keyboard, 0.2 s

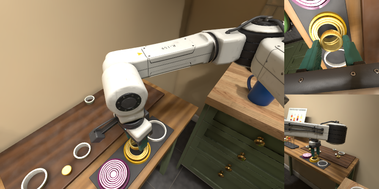R -17 397 216, 7 99 8, -68 -1 73, 45. Base. Camera 460, 0 69 72, 100 0 0

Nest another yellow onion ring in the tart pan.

> d1 f6 s6 e1 x3
